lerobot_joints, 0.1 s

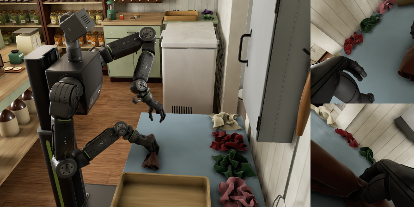R joints -9 18 -37 128 -32 -67 46, 416 -92 782, 37 -2 -93, 93 -3 37, 0, tips 14 36 102, 19 47 105, 5 45 103, -9 36 47, -18 35 43. L joints 112 30 -139 136 33 -62 119, 406 96 852, 0 -1 -100, -99 15 0, 35, tips 13 -15 104, 20 -63 105, 6 -63 106, -8 -34 55, -18 -33 50. Torso joints 676. Base. Camera 596 -1253 1675, -13 87 -47, 99 13 -3
{"right_j1.pos": -8.9, "right_j2.pos": 17.6, "right_j3.pos": -36.6, "right_j4.pos": 128.1, "right_j5.pos": -31.8, "right_j6.pos": -66.9, "right_j7.pos": 45.7, "right_grip.pos": 0, "right_thumb_x.pos": 13.9, "right_thumb_y.pos": 36.2, "right_thumb_z.pos": 102.1, "right_index_x.pos": 19.1, "right_index_y.pos": 46.7, "right_index_z.pos": 104.6, "right_middle_x.pos": 4.6, "right_middle_y.pos": 45.2, "right_middle_z.pos": 103.2, "right_ring_x.pos": -8.6, "right_ring_y.pos": 36.0, "right_ring_z.pos": 47.0, "right_little_x.pos": -18.4, "right_little_y.pos": 35.1, "right_little_z.pos": 42.7, "left_j1.pos": 112.0, "left_j2.pos": 30.0, "left_j3.pos": -138.6, "left_j4.pos": 136.4, "left_j5.pos": 32.9, "left_j6.pos": -62.0, "left_j7.pos": 119.1, "left_grip.pos": 43, "left_thumb_x.pos": 12.9, "left_thumb_y.pos": -15.4, "left_thumb_z.pos": 104.3, "left_index_x.pos": 20.2, "left_index_y.pos": -62.7, "left_index_z.pos": 105.1, "left_middle_x.pos": 5.6, "left_middle_y.pos": -62.7, "left_middle_z.pos": 105.6, "left_ring_x.pos": -8.2, "left_ring_y.pos": -33.9, "left_ring_z.pos": 55.2, "left_little_x.pos": -17.6, "left_little_y.pos": -33.2, "left_little_z.pos": 49.9, "t1.pos": 675.7, "forward.pos": 0.0, "left.pos": 0.0, "turn_left.pos": 0.0}

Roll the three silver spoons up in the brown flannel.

{"right_j1.pos": -9.8, "right_j2.pos": 19.5, "right_j3.pos": -36.8, "right_j4.pos": 129.4, "right_j5.pos": -29.3, "right_j6.pos": -66.1, "right_j7.pos": 44.7, "right_grip.pos": 0, "right_thumb_x.pos": 14.6, "right_thumb_y.pos": 46.2, "right_thumb_z.pos": 97.8, "right_index_x.pos": 17.9, "right_index_y.pos": 39.3, "right_index_z.pos": 101.6, "right_middle_x.pos": 5.1, "right_middle_y.pos": 41.5, "right_middle_z.pos": 101.2, "right_ring_x.pos": -8.7, "right_ring_y.pos": 36.2, "right_ring_z.pos": 46.8, "right_little_x.pos": -18.1, "right_little_y.pos": 35.1, "right_little_z.pos": 42.6, "left_j1.pos": 112.0, "left_j2.pos": 29.9, "left_j3.pos": -138.6, "left_j4.pos": 136.4, "left_j5.pos": 32.9, "left_j6.pos": -62.0, "left_j7.pos": 119.1, "left_grip.pos": 43, "left_thumb_x.pos": 13.1, "left_thumb_y.pos": -15.2, "left_thumb_z.pos": 104.4, "left_index_x.pos": 20.2, "left_index_y.pos": -62.3, "left_index_z.pos": 105.1, "left_middle_x.pos": 5.5, "left_middle_y.pos": -62.4, "left_middle_z.pos": 105.6, "left_ring_x.pos": -8.3, "left_ring_y.pos": -34.0, "left_ring_z.pos": 54.5, "left_little_x.pos": -17.4, "left_little_y.pos": -33.3, "left_little_z.pos": 50.0, "t1.pos": 675.7, "forward.pos": 0.0, "left.pos": 0.1, "turn_left.pos": 0.0}
